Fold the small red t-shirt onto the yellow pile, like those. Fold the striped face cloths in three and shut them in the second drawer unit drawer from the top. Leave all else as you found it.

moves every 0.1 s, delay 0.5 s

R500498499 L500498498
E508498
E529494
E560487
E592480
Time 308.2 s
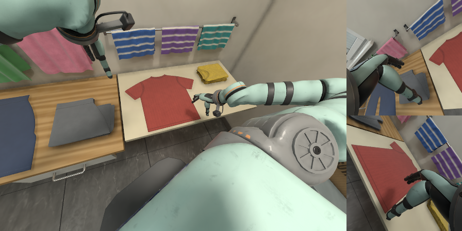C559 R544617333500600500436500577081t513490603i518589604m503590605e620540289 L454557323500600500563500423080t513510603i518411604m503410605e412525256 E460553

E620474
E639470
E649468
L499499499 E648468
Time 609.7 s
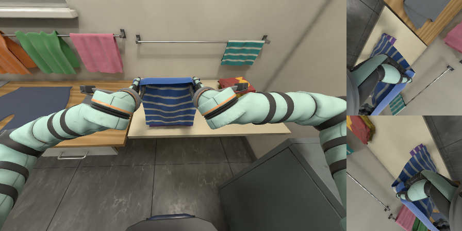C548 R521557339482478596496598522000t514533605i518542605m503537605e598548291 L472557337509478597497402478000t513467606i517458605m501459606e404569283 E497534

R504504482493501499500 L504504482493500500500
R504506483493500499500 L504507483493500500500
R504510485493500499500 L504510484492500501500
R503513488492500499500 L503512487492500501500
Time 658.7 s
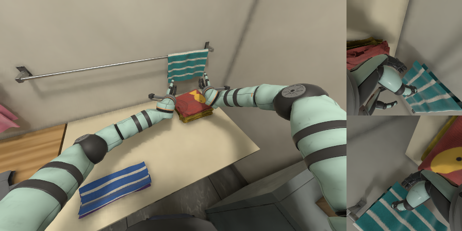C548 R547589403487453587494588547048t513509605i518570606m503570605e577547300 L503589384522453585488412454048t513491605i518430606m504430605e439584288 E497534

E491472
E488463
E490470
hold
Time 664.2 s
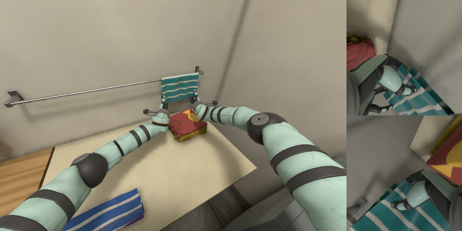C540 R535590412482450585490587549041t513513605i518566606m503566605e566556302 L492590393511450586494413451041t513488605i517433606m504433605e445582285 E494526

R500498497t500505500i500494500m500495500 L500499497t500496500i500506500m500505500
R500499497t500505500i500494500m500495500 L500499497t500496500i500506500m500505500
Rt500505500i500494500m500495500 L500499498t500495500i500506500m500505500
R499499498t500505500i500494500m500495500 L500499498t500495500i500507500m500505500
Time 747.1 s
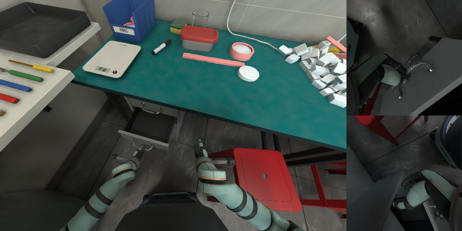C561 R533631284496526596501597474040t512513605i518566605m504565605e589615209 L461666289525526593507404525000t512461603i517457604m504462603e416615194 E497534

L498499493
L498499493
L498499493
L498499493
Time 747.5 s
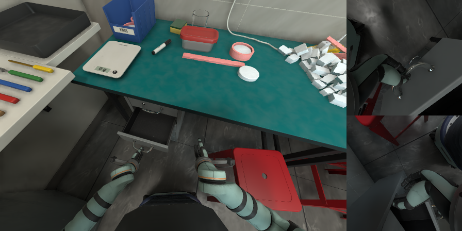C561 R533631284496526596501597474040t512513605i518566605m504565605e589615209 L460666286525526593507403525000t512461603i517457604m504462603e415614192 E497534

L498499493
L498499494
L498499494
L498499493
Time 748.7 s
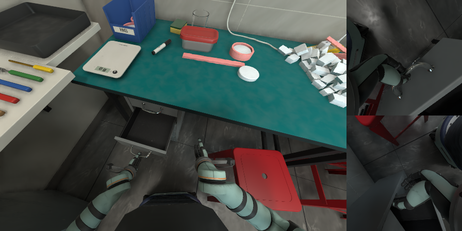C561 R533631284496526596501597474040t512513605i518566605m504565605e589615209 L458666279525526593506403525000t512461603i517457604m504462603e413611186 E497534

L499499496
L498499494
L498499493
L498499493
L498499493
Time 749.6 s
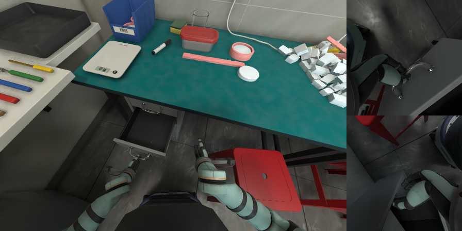C561 R533631284496526596501597474040t512513605i518566605m504565605e589615209 L457666277525526593507404525000t512461603i517457604m504463603e412611184 E497534

L498499493
L498499493
L499499493
L499499494
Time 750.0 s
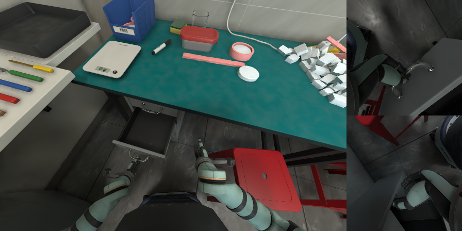C561 R533631284496526596501597474040t512513605i518566605m504565605e589615209 L457666274525527593507404526000t512461602i517457604m504463603e412610182 E497534

L498499494
L498499493
L498499492
L498499493
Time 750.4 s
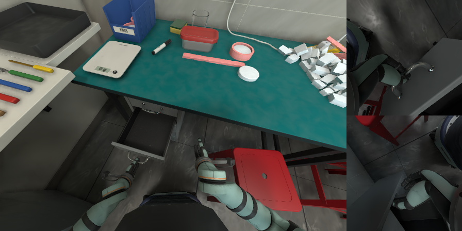C561 R533631284496526596501597474040t512513605i518566605m504565605e589615209 L456666272525527593507404526000t512461602i517457604m504463603e411609179 E497534

L498499493
L498499493
L498499493
L498499493
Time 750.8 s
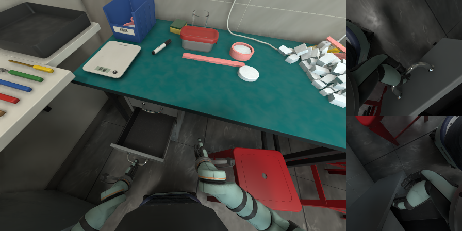C561 R533631284496526596501597474040t512513605i518566605m504565605e589615209 L455666269525527593507404525000t512461602i517457604m504463603e410607177 E497534

L499499493
L499499494
L498499493
L498499493
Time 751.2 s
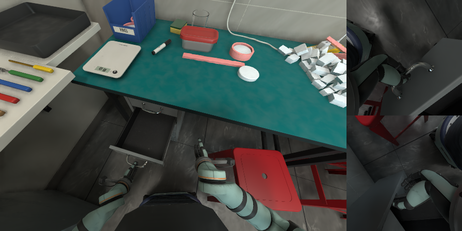C561 R533631284496526596501597474040t512513605i518566605m504565605e589615209 L454666267525527593507404526000t512461602i517457604m504463603e410606175 E497534

L498499493
L498499493
L498499493
L498499493
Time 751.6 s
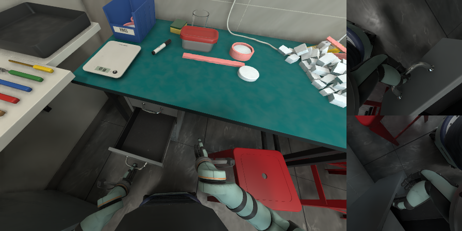C561 R533631284496526596501597474040t512513605i518566605m504565605e589615209 L454666265525526593507404525000t512461602i517457604m504463603e409605174 E497534

L498499493
L498499493
L498499493
L498499493
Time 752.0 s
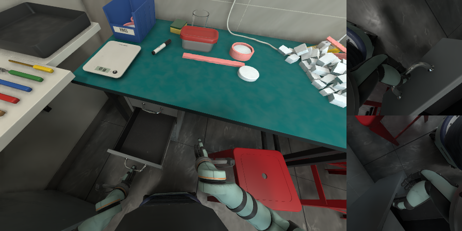C561 R533631284496526596501597474040t512513605i518566605m504565605e589615209 L453666262525526593507404525000t512461602i517457604m504463603e409604172 E497534

L499499493
L499499494
L498499494
L498499493
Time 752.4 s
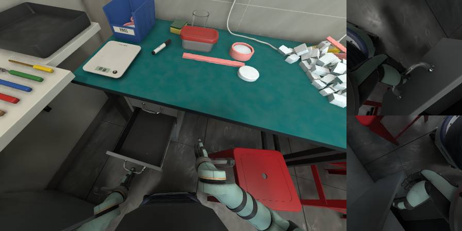C561 R533631284496526596501597474040t512513605i518566605m504565605e589615209 L452666260525526593507404525000t512461602i517457604m504463603e408602170 E497534

L498499493
L498499493
L498499493
L500499499
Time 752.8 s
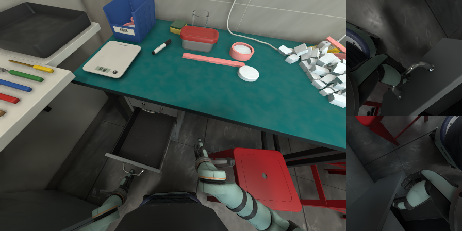C561 R533631284496526596501597474040t512513605i518566605m504565605e589615209 L452666258525526593507404525000t512461602i517457604m504463603e408601168 E497534

hold
hold
hold
hold
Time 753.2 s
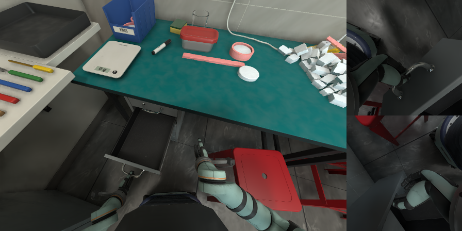C561 R533631284496526596501596474040t512513605i518566605m504565605e589615209 L451665256525526593507404525000t512462603i517457604m504463603e407600167 E497534

L500499499
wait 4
Lt502487494i499509496m500503498
Lt500501500i500501500m500501500
Lt500502499i501498500m500499500
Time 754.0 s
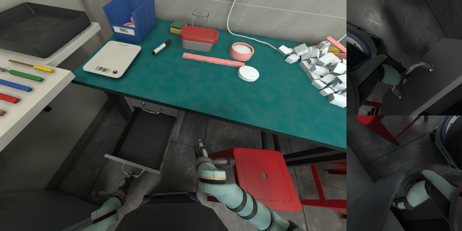C561 R533631284496526596501597474040t512513605i518566605m504565605e589615209 L451666257525527593507404525000t512462603i517456605m504462603e408601167 E497534

Lt500502499i501498500m500498500
L500498500t499502500i500497500m500497500
Lt499506500i500495500m499491501
Lt499513502i500490501m499484502
Lt499519502i500485501m499482502
Lt500516501i500487500m500486501
Lt500510501m501490501
Li500497500m501494500
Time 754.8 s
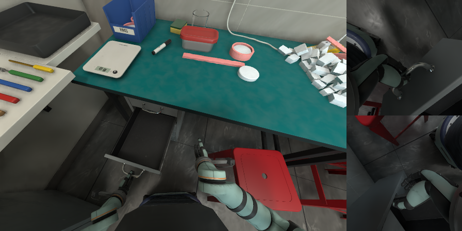C561 R533631284496526596501597474040t512513605i518566605m504565605e589615209 L451666257525527593507404525000t513464602i518453605m504460603e407601167 E497534

Lt501501500
Lt501500500
hold
hold
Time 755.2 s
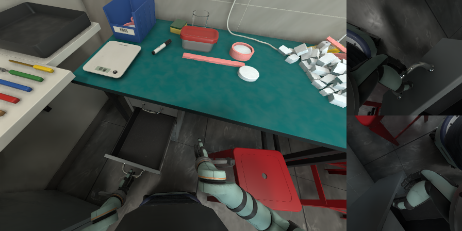C561 R533631284496526596501597474040t512513605i518566605m504565605e589615209 L451666257525526593507404525030t512482604i518438605m503441605e407601167 E497534

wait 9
R499499496 L500498496
R498499492 L499497492
R497498488 L497496489
R496498485 L496495486
R496498483 L496495485
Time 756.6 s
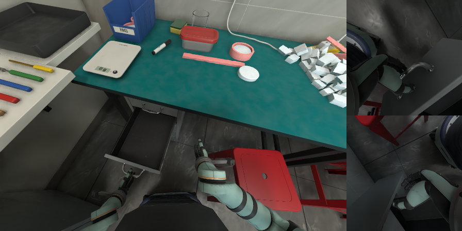C561 R533631284496526596501597474040t512513605i518566605m504565605e589615209 L451666257525526593507404525035t513485604i518437606m504437605e407601167 E497534

R496499483 L497495486501501499500
R497499487 L497496489
R498499491 L498497492
R499499495
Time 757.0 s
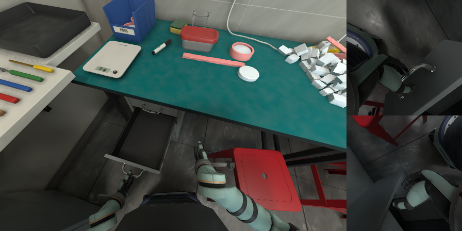C561 R532631280496526596501597474040t512513605i518566605m504565605e589615206 L450665253525526593507404525035t513485604i518437606m504437605e407598164 E497534

hold
hold
hold
B496500497
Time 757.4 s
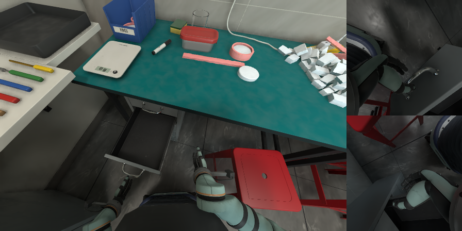C561 R530631274496526596501597474040t512513605i518566605m504565605e589615202 L449663248526526593507403525035t513485604i518437606m504437605e405594160 E497534

B485500489
R500497498 B470499478
B457499468
B449499462
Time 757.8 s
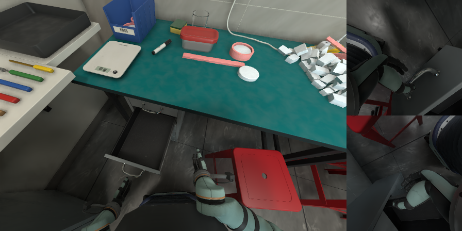C561 R530632274496526596501597474040t512513605i518566605m504565605e589615202 L449663247526526593507403525035t513485604i518437606m504437605e405594160 E497534

B446500460
B448500461
B455499466
B466499475
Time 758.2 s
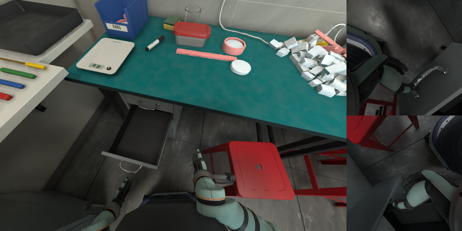C561 R530631273496526596501596474040t512513605i518566605m504565605e588614200 L449663246526526593507403525035t513485604i518437606m504437605e406593159 E497534

B481500486
hold
L499500501
hold
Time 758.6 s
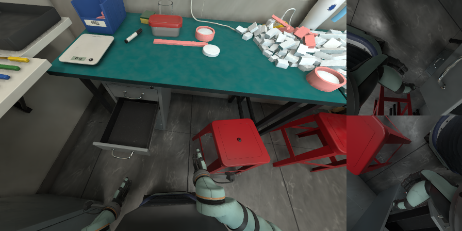C561 R530631274496526597501597474040t512513605i518566605m504565605e588615203 L449663248526525593507403524035t513485604i518437606m504437605e406594161 E497534

hold
hold
hold
hold
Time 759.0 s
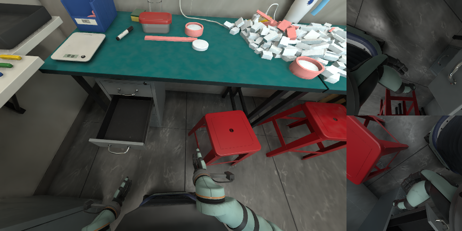C561 R530632274496526596501596474040t512513605i518566605m504565605e589615202 L449663247526526593507403525035t513485604i518437606m504437605e406594160 E497534

hold
hold
hold
R500495500e500496501 L500495500e495497504
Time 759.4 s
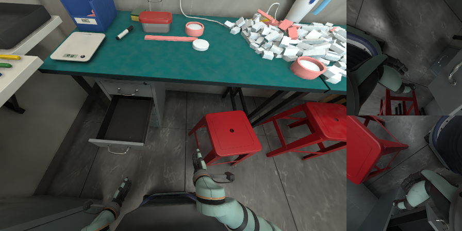C561 R530631274496526596501597474040t512513605i518566605m504565605e588615202 L449663247526526593507403525035t513485604i518437606m504437605e405594160 E497534

R500488500501500500500e500490500 L500489501501500500500e490492508
R500482500e501482500 L500483501e489486510
R500478499e501476500 L500479500e489482510
R500474499e501473500 L501474500e489478510
R501473499500500500500e500473500 L500473500500500500500e489477509
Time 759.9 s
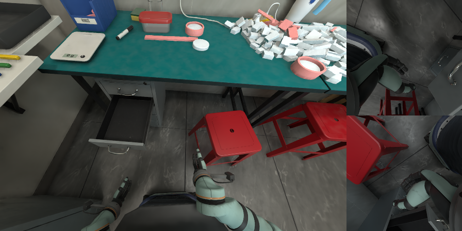C561 R530631274496526596501597474040t512513605i518566605m504565605e588615202 L449663248526526593507403525035t513485604i518437606m504437605e405594161 E497534

R500475499e501474500 L500474500e491478508
R500478500e501474501 L500477500e494479506
R500479500500500500500e502474501 L500479499e496479506
R501480499e502474500 L500481499e496480506
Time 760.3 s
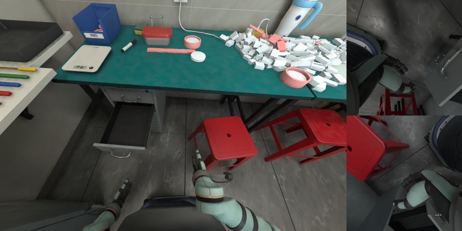C557 R530634281496525597501597475040t512513605i518566605m504565605e588618209 L449666255526524594507403523035t513485604i518437606m504437605e400598171 E497534

R501480499e502474500 L501480499e497480506
R500478499e502474501 L500478499e497479505
R500480499e502474501 L500480500e497479505
R500481499e502474501 L500480500e497479506
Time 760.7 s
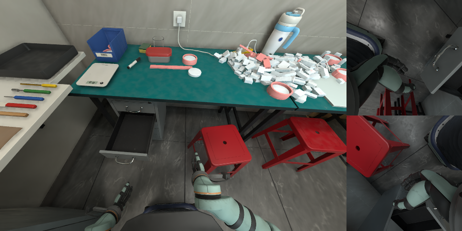C553 R529638289496525597501597475040t512513605i518566605m504565605e588620217 L448670263525524594506403523035t513485604i518437606m504437605e397603182 E497534

R501480500e502474501 L500480499e497479505
R501478500e501475501 L501478499e497478505
R501480499e501475501 L501479499e497479505
R500481499e502475501 L500481498e498479505
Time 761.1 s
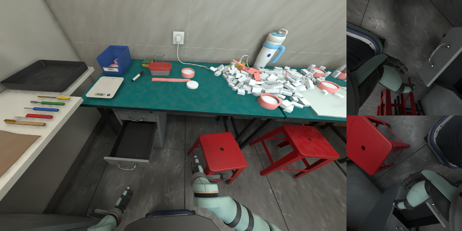C550 R529642296495524597501597476040t512513605i518566605m504565605e588623224 L448674270525524594506403523035t513485604i518437606m504437605e395607189 E497534

R500481499e501475502 L500481499e498478505
R500480499499500500500e502475502 L500480499e497478507
R501482499e502475502 L500481499499500500500e497478507
R500486499e503475502 L501486499e500480507
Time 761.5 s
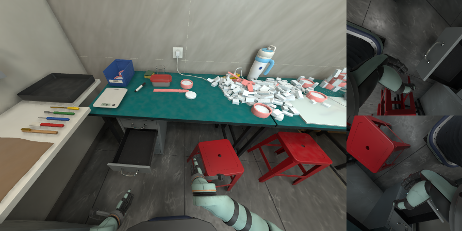C546 R529646304496525597501597475040t512513605i518566605m504565605e589623232 L448678278525524594506403523035t513485604i518437606m504437605e394610200 E497534

R500492499e503482503 L501492498e499487507
R501497499499500500500
hold
L500498500499500500500
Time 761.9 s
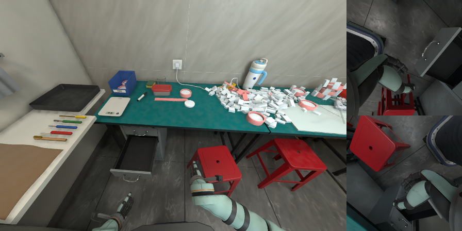C544 R528650310496525597502597475040t512513605i518566605m504565605e589624239 L447682284525524594506403524035t513485604i518437606m504437605e392611208 E497534

hold
hold
R500495500 L505497506501499500500
R500493502 L510496513501498500500
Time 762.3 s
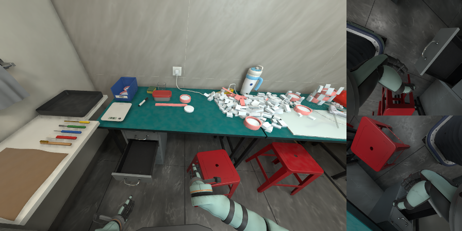C543 R528653312496526596502596474040t512513605i518566605m504565605e590624242 L447685285525525593506403524035t513485604i518437606m504437605e392612212 E497534

R499491504 L515494520501497500500
R499489504 L519492526501496500500
R499487504 L520490528501495500500
R499486505 L520488528501494500500
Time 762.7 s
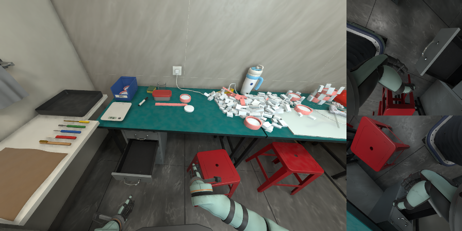C543 R528652312496526596501596474040t512513605i518566605m504565605e590624242 L448685287525525594506403524035t513485604i518437606m504437605e393613213 E497534

R499486506 L519485527501494500500
R499485507 L517482526501493500500
R499483507501500500500 L513477524502493500500
R498483507502500500500 L509472521502495500500
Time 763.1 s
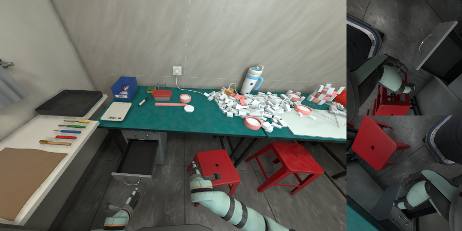C543 R528649314496526596502596474040t512513605i518566605m504565605e588624243 L455682297519524595505403523035t513485604i518437606m504437605e400619219 E497534

R498483507503500500500 L506469518502496500500
R498485506503499500500 L505467516502496500500
R499487505 L504465514502496500500
R499487505502500501500 L504465511501496500500e512504505
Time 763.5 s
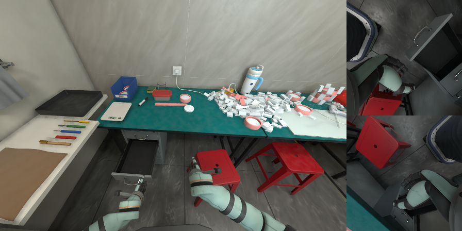C543 R527643317495526596501597474040t512513605i518566605m504565605e586624246 L462675309510522597502403522035t513485604i518437606m504437605e409623226 E497534

R499488504503500501500 L504465509501497500500e513504504
R499489504 L503464508502497500500
R499490504502500500500 L502463506502497500500
R499490503502500500500 L501463505501497500500
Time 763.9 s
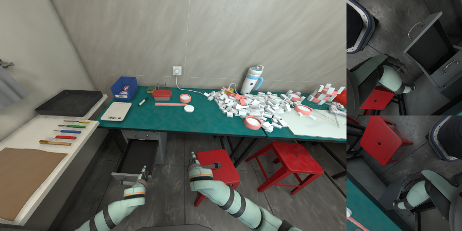C543 R526637320495523597502597477040t512513605i518566605m504565605e585624249 L464661317504520598501402520035t513485604i518437606m504437605e412625231 E497534

R499490503502500500500 L501463503501497500500
R500491503 L501464502502497500500
R500493502501500500500 L501471501
R499494502 L501479500
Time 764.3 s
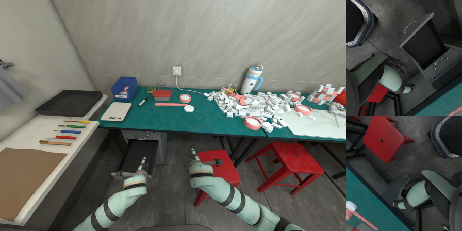C543 R526632323494520598501598480040t512513605i518566605m504565605e584623251 L465646320500519598500402519035t513485604i518437606m504437605e417626233 E497534

R499496501501500500500 L500488499
R500498499 L500495500
hold
L500499499500499501500
